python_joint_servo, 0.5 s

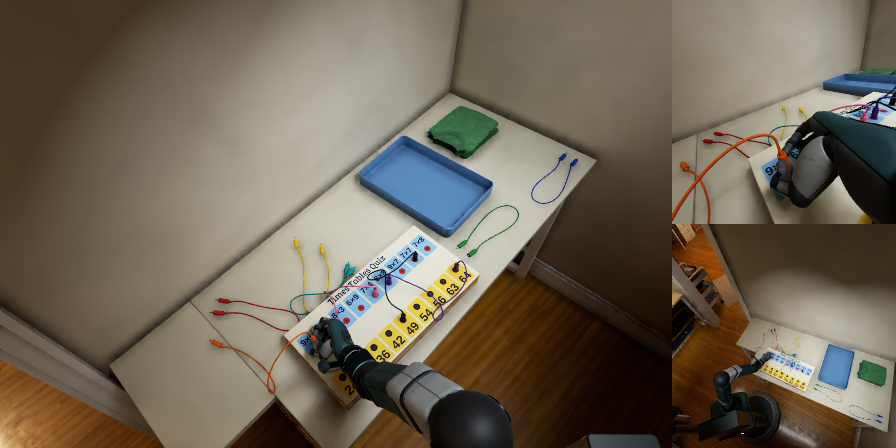R joints 53 14 138 -32 61, 398 -391 87, 74 -11 -66, -14 -99 2, 2, tips 16 35 106, 18 58 108, 6 46 62. Torso joints 486. Base. Camera 248 27 1098, 8 -61 -79, -100 -2 -8
arm.servo_j([0.930, 0.250, 2.413, -0.552, 1.073])
arm.gripper.move(0.002)
arm.move_thumb(0.016, 0.035, 0.106)
arm.move_index(0.018, 0.058, 0.108)
arm.move_middle(0.006, 0.046, 0.062)
torso.move(0.486)
base.move(0.000, 0.000, 0.000)

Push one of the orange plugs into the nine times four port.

arm.servo_j([0.918, 0.297, 2.411, -0.593, 1.069])
arm.gripper.move(0.000)
arm.move_thumb(0.018, 0.043, 0.102)
arm.move_index(0.020, 0.051, 0.103)
